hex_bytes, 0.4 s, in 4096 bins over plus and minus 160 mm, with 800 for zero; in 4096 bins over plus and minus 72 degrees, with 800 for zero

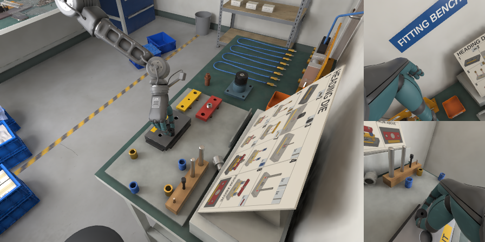R -60 597 503, 27 96 -10, -34 0 -94, 10, tips 16 28 124, 16 63 125, 6 45 62, -10 43 56. L 320 161 683, 0 100 0, -83 0 56, 96, tips 15 12 123, 21 -106 124, 4 -106 125, -13 -107 122. Camera 658, -2 74 67, 100 3 0

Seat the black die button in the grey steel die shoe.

800800800800800800D987F86C685D7DE928865800800800800800800800800800800800800000800800800800800800800800800800800800
